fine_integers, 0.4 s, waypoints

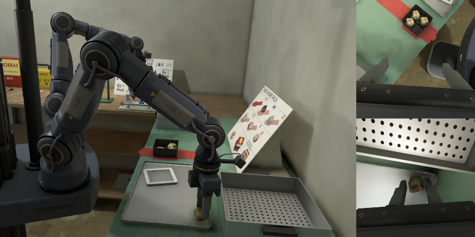R 409 -465 34, 0 0 -100, -17 -98 0, 36. L 410 174 214, 10 -46 -88, -98 -21 0, 110. Base. Camera 79 -1072 507, 35 89 -30, 93 -36 5
40909,-46458,3443,-31251,2751,76,3639,40959,17426,21407,21603,-17532,5397,11000,0,0,0

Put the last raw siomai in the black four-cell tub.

40896,-46497,3347,-31251,2822,53,3239,40947,17423,21413,21601,-17531,5397,11000,1,-4,0
